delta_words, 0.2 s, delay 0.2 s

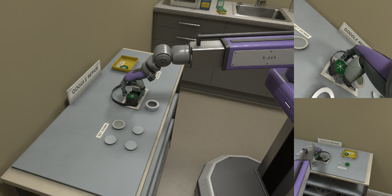R -35 565 774, -1 100 0, -96 -1 28, 56, tips 15 12 122, 24 82 123, 6 83 123, -9 32 78, -18 32 70. Base. Camera 1467, 3 60 80, 100 -5 0

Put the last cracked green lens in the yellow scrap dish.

R down 5 close 5t500503500i500494501m500496500r500499498l501500500 B500500500
